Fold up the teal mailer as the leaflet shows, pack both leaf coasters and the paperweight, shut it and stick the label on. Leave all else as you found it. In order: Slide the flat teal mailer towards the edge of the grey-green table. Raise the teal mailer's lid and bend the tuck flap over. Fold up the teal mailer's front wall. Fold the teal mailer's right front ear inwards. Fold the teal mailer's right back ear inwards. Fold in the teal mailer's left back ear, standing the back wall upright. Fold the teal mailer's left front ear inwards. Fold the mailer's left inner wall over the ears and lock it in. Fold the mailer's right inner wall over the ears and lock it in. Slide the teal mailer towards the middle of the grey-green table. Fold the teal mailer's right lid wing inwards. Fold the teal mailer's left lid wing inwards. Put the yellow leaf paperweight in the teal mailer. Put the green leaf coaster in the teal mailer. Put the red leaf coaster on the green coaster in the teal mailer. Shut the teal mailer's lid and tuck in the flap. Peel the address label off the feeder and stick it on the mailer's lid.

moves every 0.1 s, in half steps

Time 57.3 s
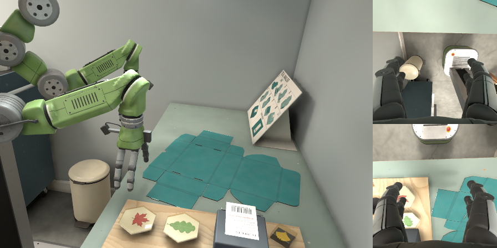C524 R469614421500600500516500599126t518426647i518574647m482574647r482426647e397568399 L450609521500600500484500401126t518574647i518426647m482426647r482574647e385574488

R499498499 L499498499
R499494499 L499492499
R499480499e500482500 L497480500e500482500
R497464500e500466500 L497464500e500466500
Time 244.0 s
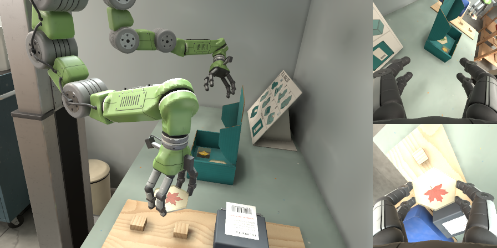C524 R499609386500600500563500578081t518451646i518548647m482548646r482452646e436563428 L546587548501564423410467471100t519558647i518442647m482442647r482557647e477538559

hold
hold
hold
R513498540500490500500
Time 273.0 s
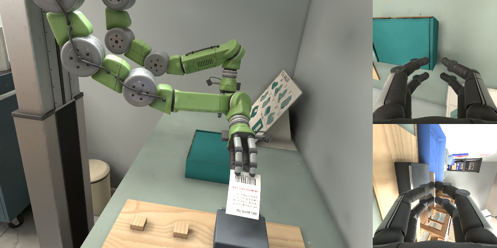C524 R544595397497539408500408461000t518494646i518505647m482505646r482494646e470558445 L547602513496597476515524596023t519520647i518481647m482480647r482520647e474558533

B484482501
B473470502
B467464502
B466463502
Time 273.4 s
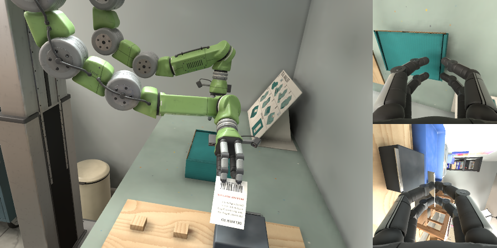C524 R531595387498539408500408461000t518494646i518505647m482505646r482494646e458558436 L534602503496597476515524596023t519520647i518481647m482480647r482520647e462558524

B471468501
R504500504500498500500 B481479501
hold
hold
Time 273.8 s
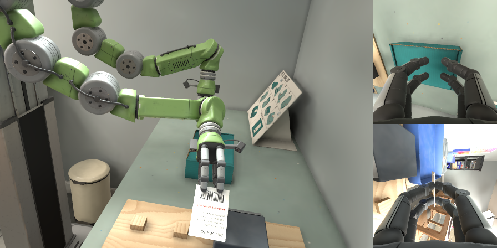C524 R521595379499539408499408461000t518494646i518505647m482505646r482494646e449558428 L524600495497597477515523596023t519520647i518481647m482480647r482520647e453558516

hold
hold
hold
hold
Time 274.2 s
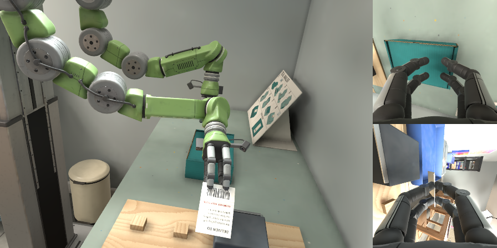C524 R525595382499538408500408462000t518494646i518505647m482505646r482494646e449558429 L527602498496597476515524596023t519520647i518481647m482480647r482520647e453558517

hold
hold
hold
hold
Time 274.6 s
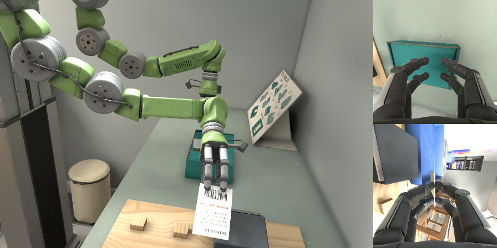C524 R523595380499539408500408461000t518494646i518505647m482505646r482494646e449558428 L526601497496597477515524596023t519520647i518481647m482480647r482520647e453558517

R513500526500484500500 L510500510
R523500545500468500500 L516498515
R525500556500462500500 L521496519
R525500559500462500500 L521496519
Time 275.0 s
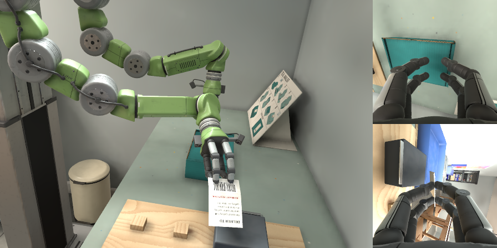C524 R529595389515539409507408462000t518494646i518505647m482505646r482494646e444560431 L530602500496597476515524596023t519520647i518481647m482480647r482520647e456557518

R526504563501460501500 L523498519
R526504566501460501500 L526498519
R523504569500460500500 L526500519
R517504571501462499500 L525498518
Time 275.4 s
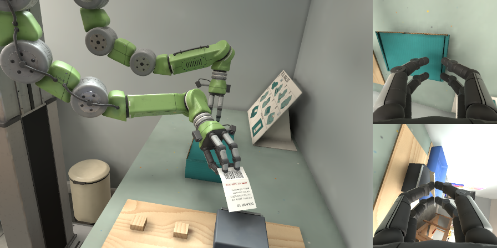C524 R536596405542540418520408466000t518494646i518505647m482505646r482494646e437564433 L536602504495597476515524596023t519520647i518481647m482480647r482520647e462555519

R513502575501462499500 L522498518
R510502575500460500500 L522498521501502499500
R507502578500460500500 L523498519
R504504581501462501500 L525498518
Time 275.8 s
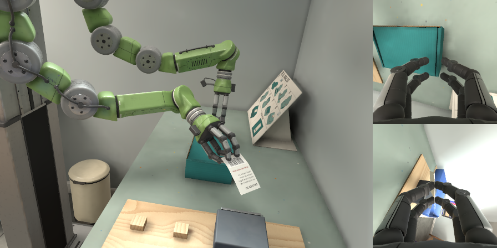C524 R539597420561540431528408471000t518494646i518505647m482505646r482494646e429566433 L541602508495597477516524596023t519520647i518481647m482480647r482520647e467552521

R500504582501462501500 L524498516
R496504583501460499500 L523498519
R491504585501460499500 L523498519
R484504586501460501500 L519498518
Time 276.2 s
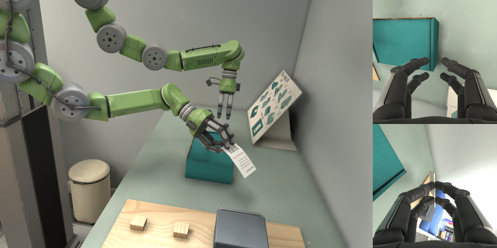C524 R539598441579541454536409480000t518494646i518505647m482505646r482494646e422568433 L547602513495597477516524596023t519520647i518481647m482480647r482520647e472549523

R480502587501460501500 L512498510
R477502587501462501500
R472504587501462499500
R466504587501460499500
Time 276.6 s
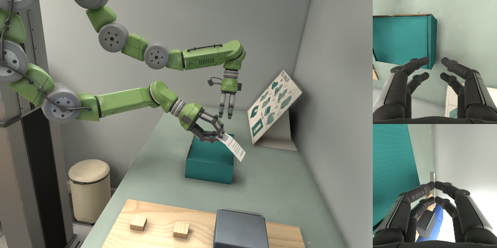C524 R535599458587542474540409489000t518494646i518505647m482505646r482494646e415569432 L548602514495597477516524596023t519520647i518481647m482480647r482520647e474548523

R462504585501460501500
R462502579501464501500
R474502549503476500500
R488502517
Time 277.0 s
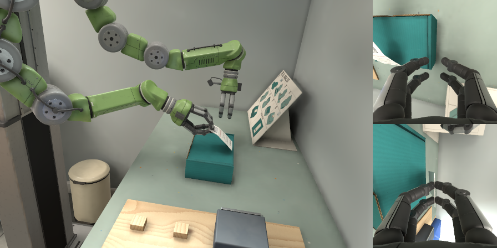C524 R528599474591542496542409499000t518494646i518505647m482505646r482494646e410570429 L548602514496597477516524596023t519520647i518481647m482480647r482520647e474548523

R499500501500498500500
hold
hold
hold
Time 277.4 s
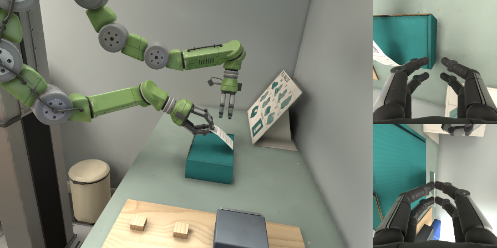C524 R528599474591542496542409499000t518494646i518505647m482505646r482494646e410570429 L548602514496597477516524596023t519520647i518481647m482480647r482520647e474548523

R497498497 L496496498
R496498496 L494496497
hold
hold
hold
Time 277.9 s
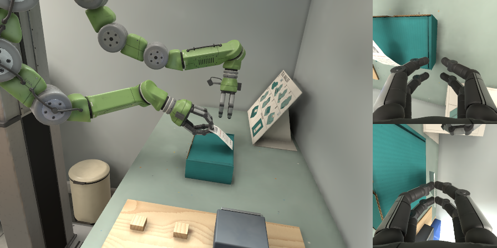C524 R528599474591542496542409499000t518494646i518505647m482505646r482494646e410570429 L548602513496597477516523596023t519520647i518481647m482480647r482520647e474548523

R490526498 L492500453
R480550499 L486502406503500500500
R476550498 L483502382
R479534498 L481500383504500499500
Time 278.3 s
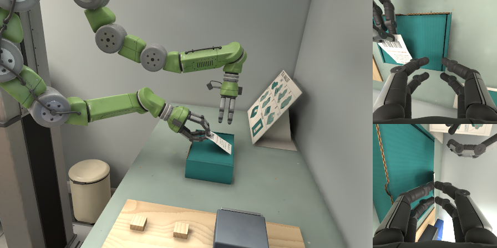C524 R526607474591542496542409499000t518494646i518505647m482505646r482494646e408571428 L546602498496598478516522596023t519520647i518481647m482480647r482520647e472549516

R482530501 L481502383
R486528502 L483504388503500500500
R491518503 L482510390501500499500
L479520402501500499500
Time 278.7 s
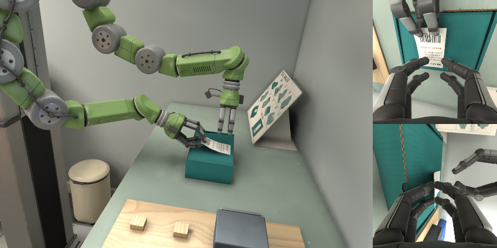C524 R523613474591542496542409499000t518494646i518505647m482505646r482494646e408573428 L543604474496598481516520597023t519520647i518481647m482480647r482520647e470549505

L478542438501500499500
L480556478
R497498500 L484554501
L493536504
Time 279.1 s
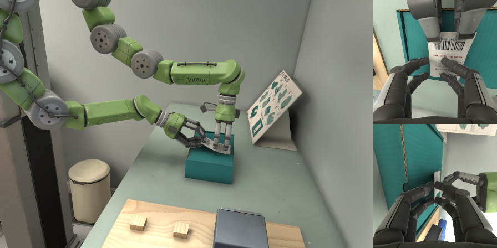C524 R523613474591542497542409499000t518494646i518505647m482505646r482494646e407573428 L539614467496598482516519597023t519520647i518481647m482480647r482520647e468553502

L494528503
L494530500
Ri500482490 L494526500t499504502
Lt499506503r500503502
